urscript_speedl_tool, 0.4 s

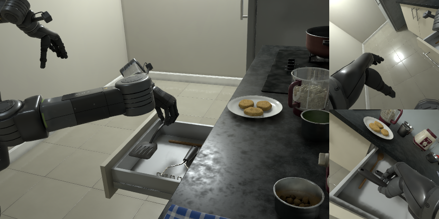R -29 580 1153, 3 100 9, 94 0 -34, 16, tips 16 28 125, 21 59 126, 4 59 125, -12 56 122, -27 55 109. L -420 340 1198, 0 100 0, -39 0 -92, 96, tips 15 12 123, 21 -106 124, 4 -106 125, -13 -107 122, -28 -104 102. Camera 715, -3 42 90, 100 7 0

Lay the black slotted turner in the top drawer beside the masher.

speedl(in_tool([-0.003, -0.002, 0.016, 0.00, 0.00, 0.00]), a=5) # right
rq_move(253) # right
set_thumb([0.000, 0.000, 0.000]) # right
set_index([0.000, 0.000, 0.000]) # right
set_middle([0.000, 0.000, 0.000]) # right
set_ring([0.000, 0.000, 0.000]) # right
set_little([0.000, 0.000, 0.000]) # right
speedl(in_tool([-0.001, 0.000, 0.000, 0.00, 0.00, 0.00]), a=5) # left
rq_move(0) # left
set_thumb([0.000, 0.000, 0.000]) # left
set_index([0.000, 0.000, 0.000]) # left
set_middle([0.000, 0.000, 0.000]) # left
set_ring([0.000, 0.000, 0.000]) # left
set_little([0.000, 0.000, 0.000]) # left
